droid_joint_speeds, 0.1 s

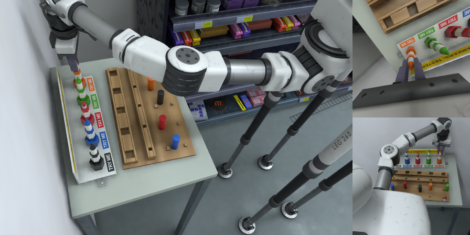R joints -3 98 91 56 83 94 137, 840 -281 112, 0 1 -100, 18 98 1, 16. Torso joints 635. Base. Camera 787 392 776, -25 -52 -82, -95 28 11

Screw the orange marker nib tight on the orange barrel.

[0.00, 0.00, 0.00, 0.00, 0.00, 0.00, 0.00, 0.75, 0.000, 0.000, 0.000, 0.00]
